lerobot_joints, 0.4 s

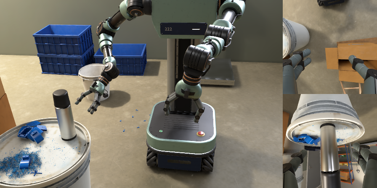R joints -44 45 121 -29 -52 2, 369 -481 543, 68 -47 -56, 58 81 3, 108, tips 0 -63 145, 12 62 147, -12 62 147. L joints 71 -16 30 6 -103 -83, 662 30 723, -7 -18 -98, 15 97 -19, 89, tips 0 54 145, 12 -53 147, -12 -53 147. Torso joints 439. Camera 1559 72 1317, -85 -18 -49, -18 98 -4
{"right_j1.pos": -43.8, "right_j2.pos": 45.1, "right_j3.pos": 120.6, "right_j4.pos": -29.1, "right_j5.pos": -52.3, "right_j6.pos": 1.7, "right_grip.pos": 86, "right_thumb_x.pos": 0.0, "right_thumb_y.pos": -63.4, "right_thumb_z.pos": 145.4, "right_index_x.pos": 11.5, "right_index_y.pos": 61.8, "right_index_z.pos": 147.0, "right_middle_x.pos": -11.5, "right_middle_y.pos": 61.9, "right_middle_z.pos": 146.9, "left_j1.pos": 71.4, "left_j2.pos": -15.7, "left_j3.pos": 29.8, "left_j4.pos": 6.4, "left_j5.pos": -103.1, "left_j6.pos": -82.5, "left_grip.pos": 71, "left_thumb_x.pos": 0.0, "left_thumb_y.pos": 53.9, "left_thumb_z.pos": 145.5, "left_index_x.pos": 11.5, "left_index_y.pos": -52.5, "left_index_z.pos": 146.5, "left_middle_x.pos": -11.5, "left_middle_y.pos": -52.7, "left_middle_z.pos": 146.8, "t1.pos": 438.8}

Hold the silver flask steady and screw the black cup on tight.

{"right_j1.pos": -43.9, "right_j2.pos": 44.4, "right_j3.pos": 120.9, "right_j4.pos": -29.5, "right_j5.pos": -52.4, "right_j6.pos": 1.3, "right_grip.pos": 86, "right_thumb_x.pos": 0.0, "right_thumb_y.pos": -63.3, "right_thumb_z.pos": 145.4, "right_index_x.pos": 11.5, "right_index_y.pos": 62.2, "right_index_z.pos": 146.9, "right_middle_x.pos": -11.5, "right_middle_y.pos": 62.3, "right_middle_z.pos": 146.8, "left_j1.pos": 71.4, "left_j2.pos": -15.7, "left_j3.pos": 29.8, "left_j4.pos": 6.4, "left_j5.pos": -103.1, "left_j6.pos": -82.5, "left_grip.pos": 71, "left_thumb_x.pos": 0.0, "left_thumb_y.pos": 54.1, "left_thumb_z.pos": 145.4, "left_index_x.pos": 11.5, "left_index_y.pos": -53.2, "left_index_z.pos": 146.3, "left_middle_x.pos": -11.5, "left_middle_y.pos": -53.1, "left_middle_z.pos": 146.8, "t1.pos": 438.7}
